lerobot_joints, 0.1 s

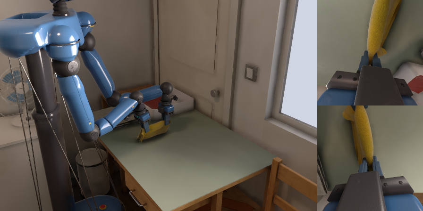R joints -43 5 108 0 -97 7, 397 81 95, 19 18 -97, 59 -81 -4, 17. L joints -7 16 94 -2 -112 -138, 517 167 91, -3 4 -100, -58 81 5, 14. Torso joints 717. Base. Camera 442 -1500 949, 2 91 -41, 100 -3 -2
{"right_j1.pos": -43.0, "right_j2.pos": 5.0, "right_j3.pos": 107.6, "right_j4.pos": 0.2, "right_j5.pos": -97.5, "right_j6.pos": 7.3, "right_grip.pos": 18, "left_j1.pos": -7.3, "left_j2.pos": 16.1, "left_j3.pos": 93.6, "left_j4.pos": -2.1, "left_j5.pos": -111.8, "left_j6.pos": -137.8, "left_grip.pos": 15, "t1.pos": 716.6, "forward.pos": 0.0, "left.pos": 0.0, "turn_left.pos": 0.0}

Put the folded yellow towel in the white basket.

{"right_j1.pos": -44.7, "right_j2.pos": 6.5, "right_j3.pos": 110.5, "right_j4.pos": -3.8, "right_j5.pos": -102.2, "right_j6.pos": 3.5, "right_grip.pos": 9, "left_j1.pos": -5.1, "left_j2.pos": 14.9, "left_j3.pos": 100.1, "left_j4.pos": 1.5, "left_j5.pos": -114.0, "left_j6.pos": -135.1, "left_grip.pos": 8, "t1.pos": 716.7, "forward.pos": 0.0, "left.pos": 0.0, "turn_left.pos": 0.0}
